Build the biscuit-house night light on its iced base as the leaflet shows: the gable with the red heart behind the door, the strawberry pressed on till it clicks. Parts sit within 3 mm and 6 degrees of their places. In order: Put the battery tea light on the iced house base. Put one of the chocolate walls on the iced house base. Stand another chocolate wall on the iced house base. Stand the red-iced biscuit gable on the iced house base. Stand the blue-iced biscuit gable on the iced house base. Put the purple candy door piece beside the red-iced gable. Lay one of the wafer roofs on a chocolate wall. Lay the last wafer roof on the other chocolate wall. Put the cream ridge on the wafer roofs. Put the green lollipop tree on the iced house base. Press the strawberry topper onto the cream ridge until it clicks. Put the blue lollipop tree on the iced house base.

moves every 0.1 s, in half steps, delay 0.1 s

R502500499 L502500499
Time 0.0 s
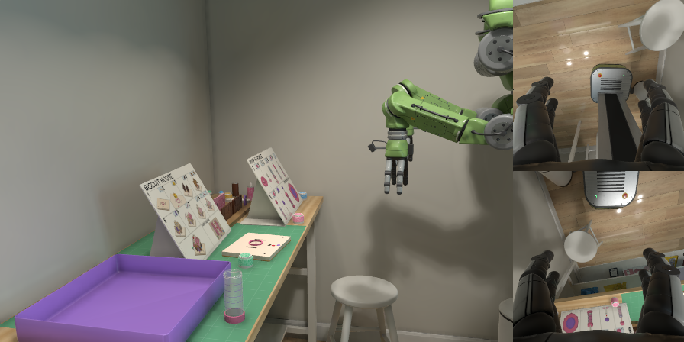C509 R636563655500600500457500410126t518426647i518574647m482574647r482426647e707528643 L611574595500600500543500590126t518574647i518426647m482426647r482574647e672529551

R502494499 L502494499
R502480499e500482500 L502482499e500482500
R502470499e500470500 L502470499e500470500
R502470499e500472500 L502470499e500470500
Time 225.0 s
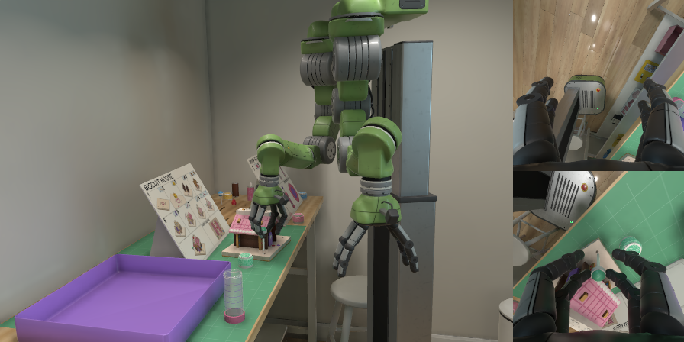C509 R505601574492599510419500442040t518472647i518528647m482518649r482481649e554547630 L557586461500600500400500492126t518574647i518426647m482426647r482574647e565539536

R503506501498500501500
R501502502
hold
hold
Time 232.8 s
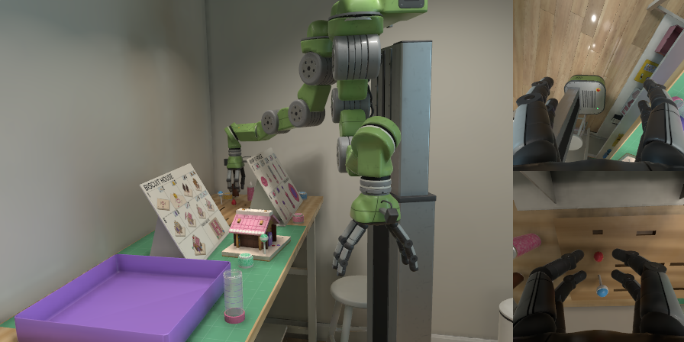C509 R475601742500600500473500404040t518472647i518528647m482528647r482472646e520524682 L557586461500600500400500492126t518574647i518426647m482426647r482574647e565540536

R502500499t500503500i500497500m500497500r500502500
R503508501t500504499i500495499m500495499r500504499
R504516500t500511497i500485496m500485496r500514496
R504530500501498502500t500503500i500497500m500497500r500502500
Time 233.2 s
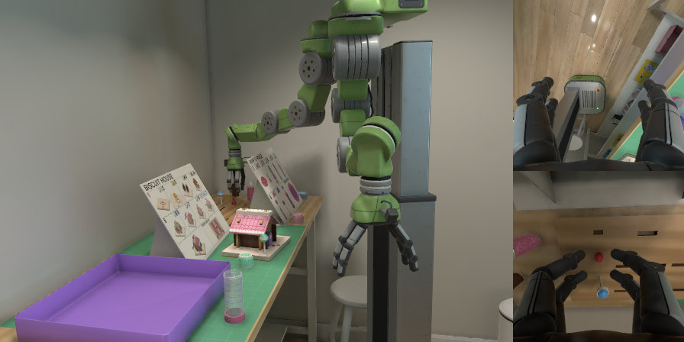C509 R475602743501600500473500404034t518475646i518524646m482525646r482475646e520524682 L557586461500600500400500492126t518574647i518426647m482426647r482574647e565540536

R504542498t500498501i500503501m500503501r500498502
R504544498e495504509
R502538499r500497501
R502528499
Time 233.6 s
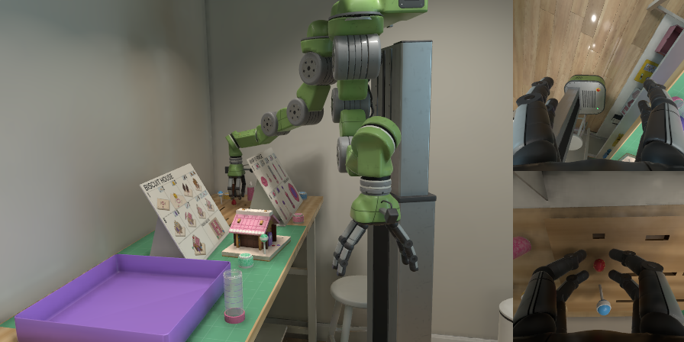C509 R475611743500600500474500403032t518476647i518524646m482524646r482476647e520526683 L557586461500600500400500492126t518574647i518426647m482426647r482574647e565539536

R501518497
R503508497
hold
hold
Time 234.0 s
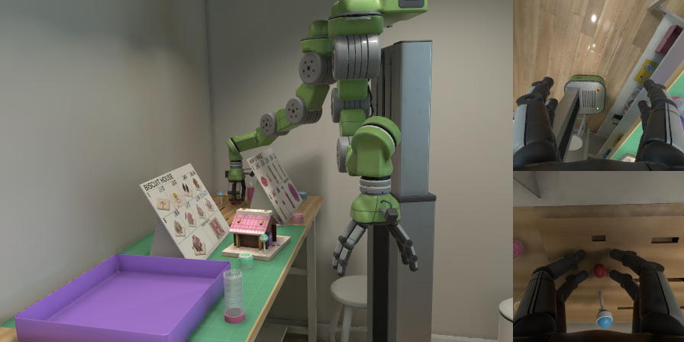C509 R475615743500600500474500403034t518475647i518525646m482525646r482475647e519526684 L557586461500600500400500492126t518574647i518426647m482426647r482574647e565539536

R502498499
hold
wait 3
R503496497
hold
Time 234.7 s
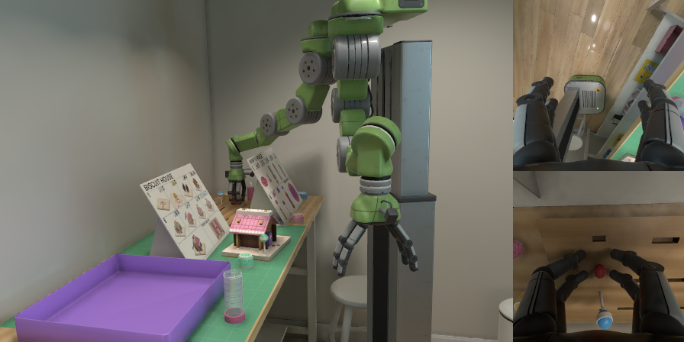C509 R475615743500600500474500403034t518475647i518525646m482525646r482475647e519526684 L557586461500600500400500492126t518574647i518426647m482426647r482574647e565539536

R503496497
hold
hold
hold
